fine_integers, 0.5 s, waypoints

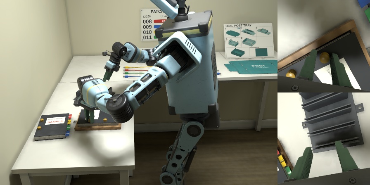R 486 -53 985, 41 17 -90, -5 -98 -21, 45. L 445 298 904, 0 1 -100, 90 -44 0, 27. Base. Camera -191 1502 1692, 26 -86 -43, -96 -28 -2
48561,-5275,98524,-28835,1310,-6046,4499,44479,29811,90386,-26604,-16609,-70,2726,0,0,0

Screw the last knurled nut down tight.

48556,-5284,98511,-28837,1310,-6044,4499,44501,29792,90357,-23998,-20218,-40,26,-15,-28,2
